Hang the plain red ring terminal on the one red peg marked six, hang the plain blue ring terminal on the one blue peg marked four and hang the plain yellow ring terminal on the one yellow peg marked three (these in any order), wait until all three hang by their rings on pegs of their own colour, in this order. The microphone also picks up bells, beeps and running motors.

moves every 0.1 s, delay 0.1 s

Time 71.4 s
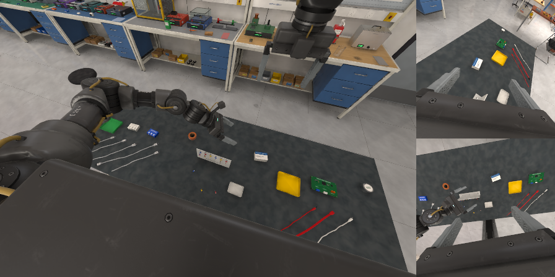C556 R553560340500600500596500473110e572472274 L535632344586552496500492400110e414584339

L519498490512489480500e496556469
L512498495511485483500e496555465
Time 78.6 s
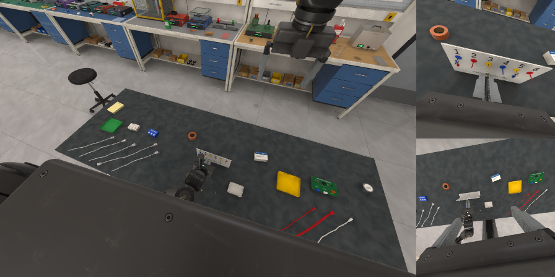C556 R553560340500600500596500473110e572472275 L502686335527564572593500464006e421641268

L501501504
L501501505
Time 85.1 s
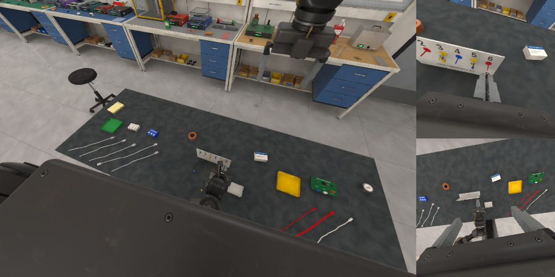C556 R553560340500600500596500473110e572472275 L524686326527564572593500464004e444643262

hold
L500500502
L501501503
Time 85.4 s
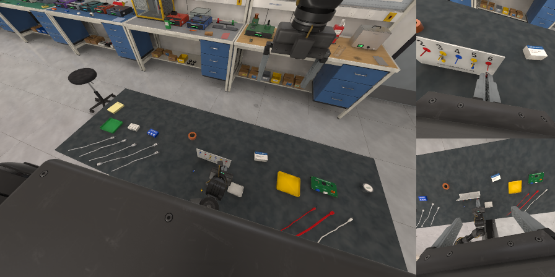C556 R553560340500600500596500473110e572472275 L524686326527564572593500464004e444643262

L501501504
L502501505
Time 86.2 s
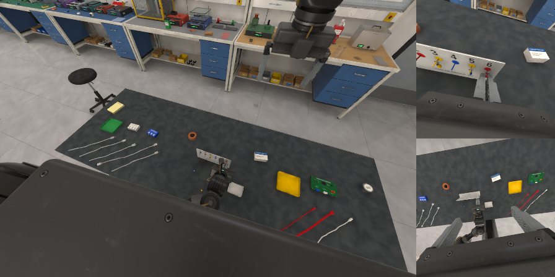C556 R553560340500600500596500473110e572472275 L526686330527564572593500464011e446643264

hold
hold
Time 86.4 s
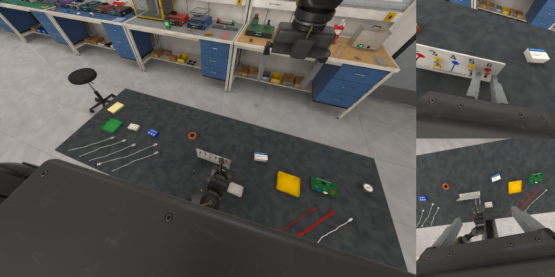C556 R553560340500600500596500473110e572472275 L526686330527564572593500464022e446643264

hold
hold
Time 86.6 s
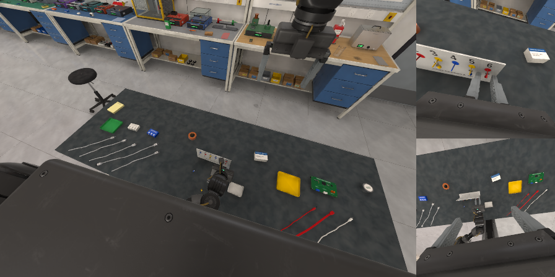C556 R553560340500600500596500473110e572472275 L526686330527564572593500464022e446643264

L498499495
L496498490
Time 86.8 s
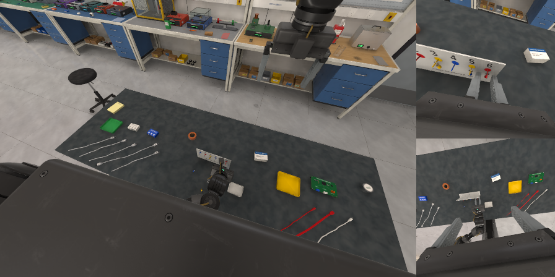C556 R553560340500600500596500473110e572472274 L525686330527564572593500464022e445643264

L493498488
L490498490e489501497
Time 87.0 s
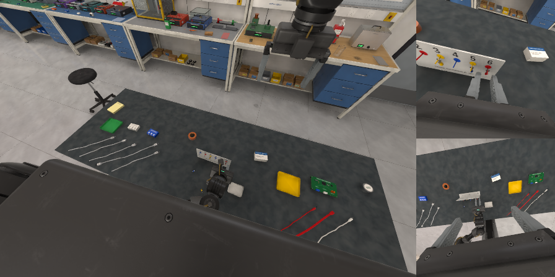C556 R553560340500600500596500473110e572472275 L524686327527564572593500464022e444643262

L484499496
L479500503
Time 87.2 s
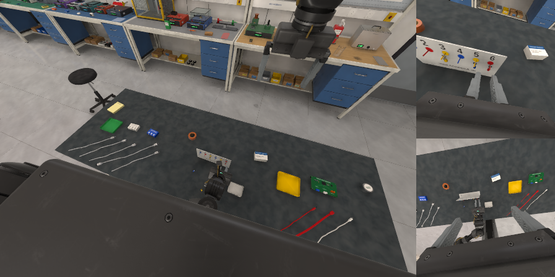C556 R553560340500600500596500473110e572472275 L521685326527564572593500464022e441643262

L482501507
L491501507
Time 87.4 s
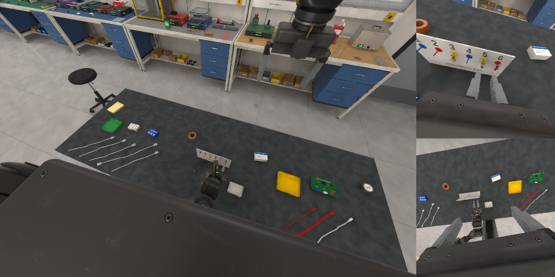C556 R553560340500600500596500473110e572472275 L517686327527564572593500464022e437643263

L497501505
hold
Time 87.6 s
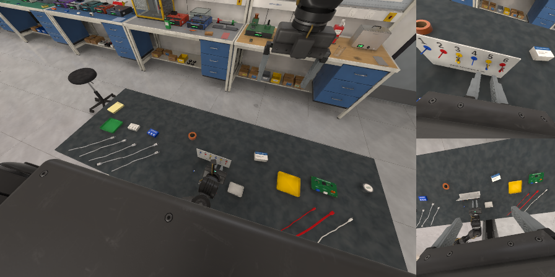C556 R553560340500600500596500473110e572472274 L516686329527564572593500464022e436643263

hold
hold
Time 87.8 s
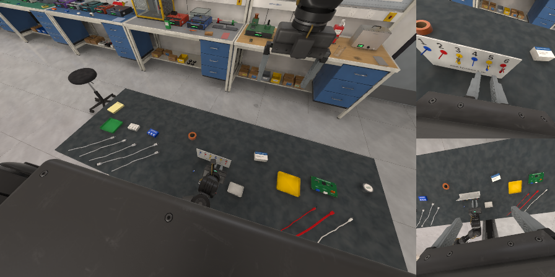C556 R553560340500600500596500473110e572472275 L516686329527564572593500464022e436643263

hold
L502501504500500500496
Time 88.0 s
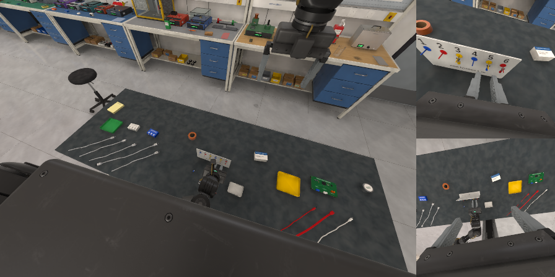C556 R553560340500600500596500473110e572472275 L516686329527564572593500464022e436643263

L504501508500500500493
L504501510
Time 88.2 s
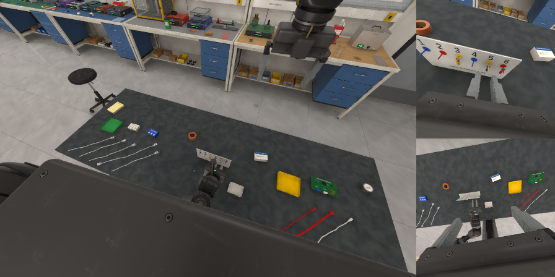C556 R553560340500600500596500473110e572472275 L517686330527564572593500464021e437643264

L504501509
L502501506
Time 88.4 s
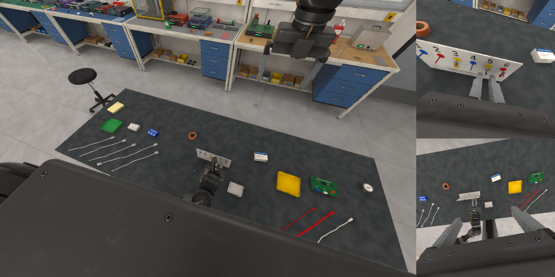C556 R553560340500600500596500473110e572472275 L518686332527564572593500464015e437643265

L501501503
hold
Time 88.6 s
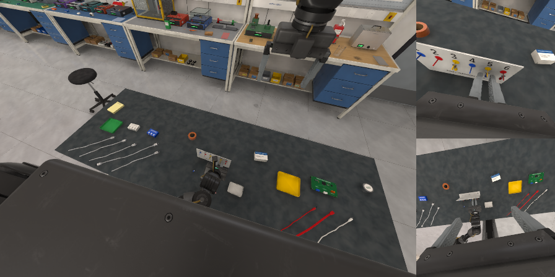C556 R553560340500600500596500473110e572472274 L518687333527564572593500464015e438643266

hold
hold
L500500500500500500491
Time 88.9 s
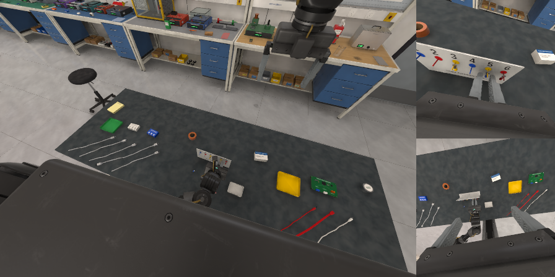C556 R553560340500600500596500473110e572472275 L518687333527564572593500464015e438643266

L500500500
hold
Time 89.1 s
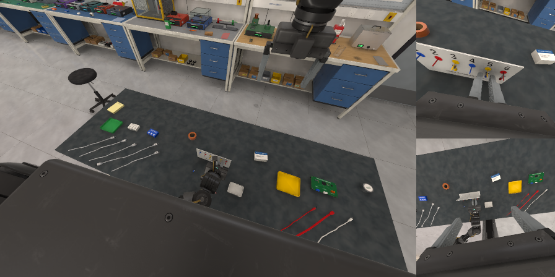C556 R553560340500600500596500473110e572472275 L518687333527564572593500464007e438643266

hold
hold
L500500500500500500497
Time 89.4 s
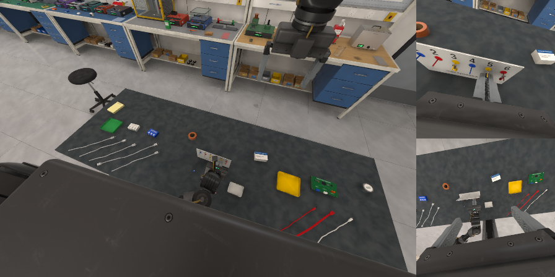C556 R553560340500600500596500473110e572472275 L518687333527564572593500464005e438643266

hold
hold
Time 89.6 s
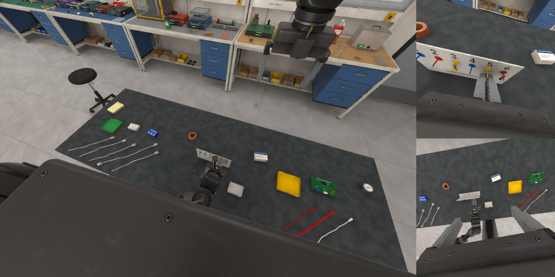C556 R553560340500600500596500473110e572472275 L518687333527564572593500464005e438643266

L499499498500500500507
L498498496
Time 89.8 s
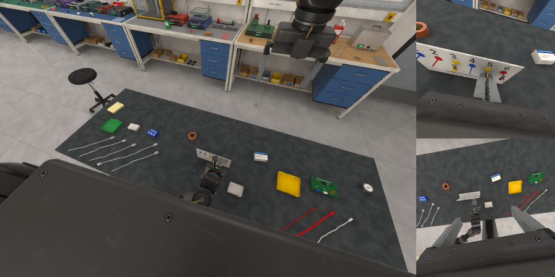C556 R553560340500600500596500473110e572472275 L518687333527564572593500464005e438643266

L498498494
L497499492
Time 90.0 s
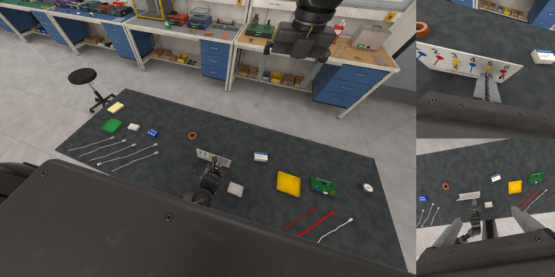C556 R553560340500600500596500473110e572472274 L518686332527564572593500464005e437643265

L496498491
L496498491
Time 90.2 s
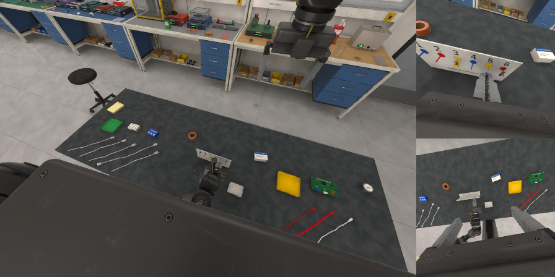C556 R553560340500600500596500473110e572472275 L517686330527564572593500464005e437643264

L493498493
L489499496e488499501
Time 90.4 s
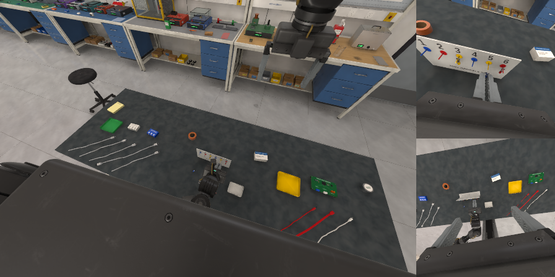C556 R553560340500600500596500473110e572472275 L515686328527564572593500464005e435643262

L485500504
L482501511
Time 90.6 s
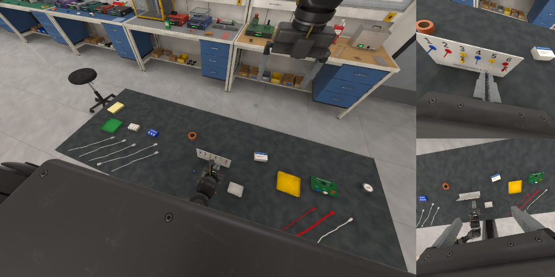C556 R553560340500600500596500473110e572472275 L513685329527564572593500464005e432643264

L487501512
L494501509
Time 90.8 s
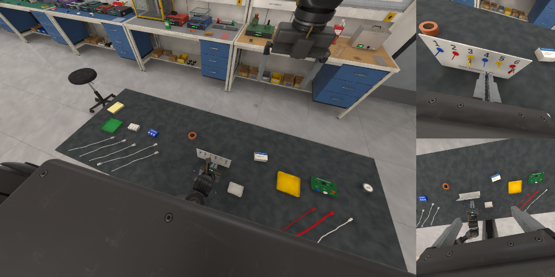C556 R553560340500600500596500473110e572472275 L510686331527564572593500464005e429642265

hold
hold
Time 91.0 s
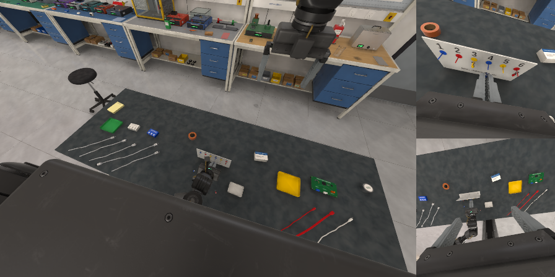C556 R553560340500600500596500473110e572472274 L509686332527564572593500464005e429642266

L501499500
hold
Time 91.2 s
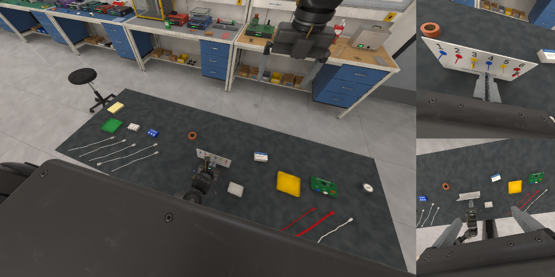C556 R553560340500600500596500473110e572472275 L509686332527564572593500464005e428642266

hold
L500500502
L501500503
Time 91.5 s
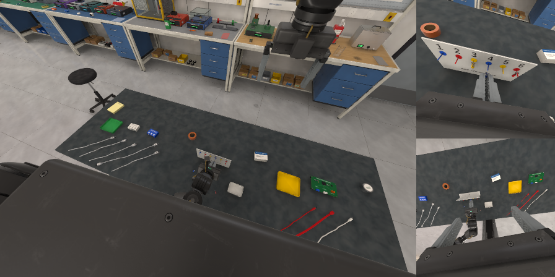C556 R553560340500600500596500473110e572472275 L509686332527564572593500464005e429642266

L502501504
L503501504
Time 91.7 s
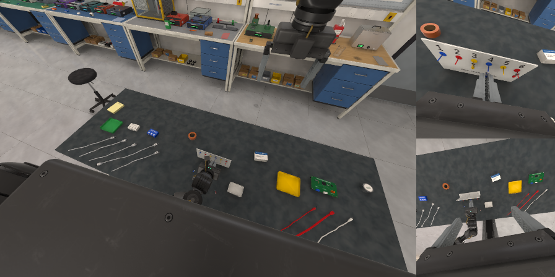C556 R553560340500600500596500473110e572472275 L509686333527564572593500464005e429642266

L503501506
L502501506
